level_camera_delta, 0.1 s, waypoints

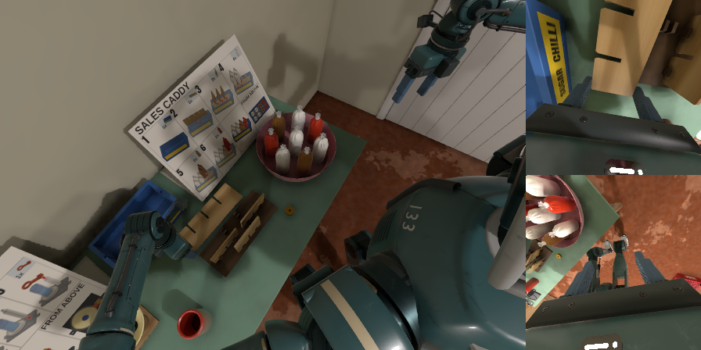R 343 507 470, -13 98 -12, 90 17 40, 73. L -260 721 146, 5 100 2, 77 -2 -63, 73. Base. Camera 762, -5 89 45, 100 5 0

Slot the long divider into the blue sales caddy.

R410480440481515523454 L530440530508524477485 B500500500
